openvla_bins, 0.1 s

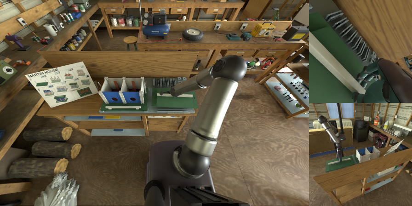R 178 -74 923, 26 49 83, -1 -86 51, 13, tips 16 32 124, 23 60 125, 6 59 125, -10 43 56, -20 39 56. Base. Head 0 56. Camera 808, 0 -56 -83

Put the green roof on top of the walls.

128 128 128 128 128 128 0 128 128 128 128 128 128 128 128 128 128 128 128 128 128 128 128 128 128 128 128
